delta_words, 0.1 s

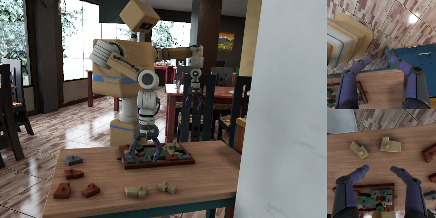R -49 419 900, 0 100 1, -99 0 -15, 50, tips 0 -37 146, 0 29 147. L 220 381 1637, 1 100 0, 98 -1 19, 45, tips 0 31 146, 0 -30 146. Base. Camera 1261, 1 23 97, 100 -5 0

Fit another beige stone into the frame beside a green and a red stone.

R left 11 down 36 near 38 ccw 16 close 4t500505500i500501500 L right 0 tipaway 0 open 1t500500500i500500500 B500500500
